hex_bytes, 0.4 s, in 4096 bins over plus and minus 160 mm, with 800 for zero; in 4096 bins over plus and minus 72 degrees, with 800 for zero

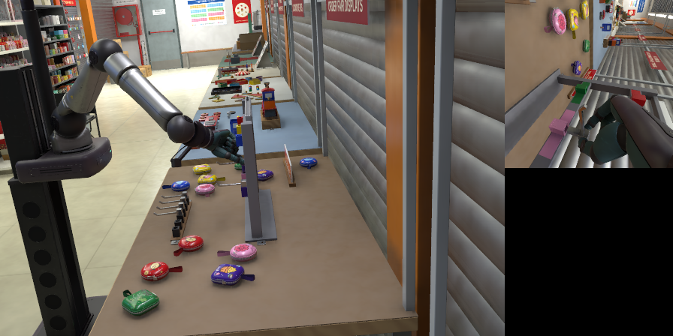R -72 435 1472, 80 61 2, -3 0 100, 4, tips 15 32 124, 16 58 126, 7 45 63, -10 43 56, -22 42 50. Base. Camera 617, -3 30 95, 100 9 0

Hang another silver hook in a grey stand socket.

85380983C800800800FFF800800800800800800800800800800800800800800800800800800
